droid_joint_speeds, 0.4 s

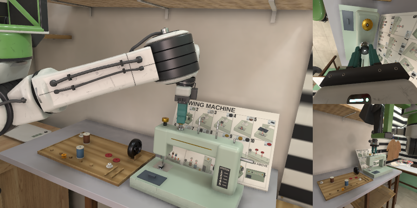R joints 58 109 -92 101 108 -85 108, 862 -134 254, 0 0 -100, 92 40 0, 25. Torso joints 417. Base. Camera 126 -556 540, 78 57 -27, 60 -79 6

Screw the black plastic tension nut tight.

[-0.02, 0.09, -0.10, -0.01, 0.08, 0.09, 1.90, 0.83, 0.003, 0.000, 0.000, 0.000]
